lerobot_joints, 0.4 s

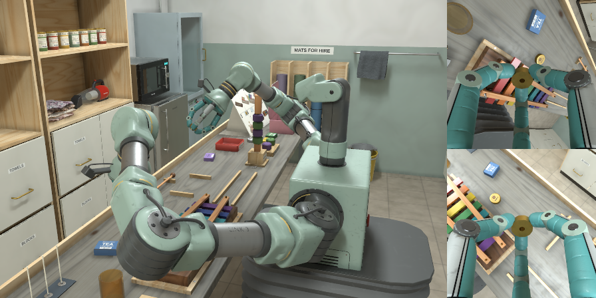R joints 109 65 -68 109 -99 90 -80, 491 -250 299, 52 53 -67, 38 -85 -37, 20, tips 0 -18 146, 17 9 146, -15 8 146. L joints 113 56 -78 112 -105 101 11, 477 211 238, 36 -36 -86, 86 -23 46, 20, tips 0 19 145, 16 -8 145, -15 -9 145. Torso joints 252. Base. Camera -51 1041 665, 31 -90 -30, -95 -32 -1
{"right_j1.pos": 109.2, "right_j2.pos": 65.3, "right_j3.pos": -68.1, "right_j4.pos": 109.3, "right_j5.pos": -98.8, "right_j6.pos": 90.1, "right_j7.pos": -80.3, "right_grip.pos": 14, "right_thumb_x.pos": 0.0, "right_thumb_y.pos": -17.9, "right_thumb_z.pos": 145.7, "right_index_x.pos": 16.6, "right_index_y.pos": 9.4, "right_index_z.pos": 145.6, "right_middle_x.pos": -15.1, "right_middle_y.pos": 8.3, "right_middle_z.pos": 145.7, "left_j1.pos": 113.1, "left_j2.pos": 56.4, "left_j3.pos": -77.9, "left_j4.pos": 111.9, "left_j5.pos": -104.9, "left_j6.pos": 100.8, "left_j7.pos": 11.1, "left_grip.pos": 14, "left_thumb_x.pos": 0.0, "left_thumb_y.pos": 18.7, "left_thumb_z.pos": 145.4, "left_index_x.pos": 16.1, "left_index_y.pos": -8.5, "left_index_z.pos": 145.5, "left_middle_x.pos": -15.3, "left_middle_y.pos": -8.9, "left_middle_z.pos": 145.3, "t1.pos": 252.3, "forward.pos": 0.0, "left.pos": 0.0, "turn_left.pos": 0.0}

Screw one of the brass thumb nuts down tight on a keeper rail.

{"right_j1.pos": 109.3, "right_j2.pos": 65.3, "right_j3.pos": -68.1, "right_j4.pos": 109.2, "right_j5.pos": -98.8, "right_j6.pos": 90.1, "right_j7.pos": -80.3, "right_grip.pos": 4, "right_thumb_x.pos": 1.0, "right_thumb_y.pos": -7.1, "right_thumb_z.pos": 140.5, "right_index_x.pos": 1.0, "right_index_y.pos": 0.0, "right_index_z.pos": 137.5, "right_middle_x.pos": -2.1, "right_middle_y.pos": 2.0, "right_middle_z.pos": 138.9, "left_j1.pos": 112.3, "left_j2.pos": 50.7, "left_j3.pos": -80.7, "left_j4.pos": 111.6, "left_j5.pos": -107.9, "left_j6.pos": 106.7, "left_j7.pos": 55.3, "left_grip.pos": 4, "left_thumb_x.pos": 0.0, "left_thumb_y.pos": 8.5, "left_thumb_z.pos": 140.6, "left_index_x.pos": 3.6, "left_index_y.pos": -0.7, "left_index_z.pos": 138.9, "left_middle_x.pos": -3.7, "left_middle_y.pos": -0.5, "left_middle_z.pos": 138.7, "t1.pos": 252.1, "forward.pos": 0.0, "left.pos": 0.1, "turn_left.pos": 0.0}
